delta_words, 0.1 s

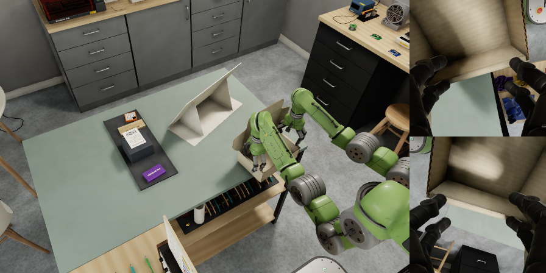R 418 1126 1003, 0 100 1, -85 -1 53, 80, tips 19 -48 146, 18 48 147, -18 48 146, -18 -48 147. L 230 1126 860, 0 100 1, 29 1 -96, 80, tips 19 48 146, 18 -48 146, -18 -48 146, -18 48 147. Base. Camera 2075, 1 75 67, 100 -1 0

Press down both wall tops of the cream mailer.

R right 1 down 17 tipnear 1 open 1t500500500i500500500m500501501r500500500 L down 17 near 1 tipaway 0 close 1t500500501i500500500m500499501r500500500 B500500500
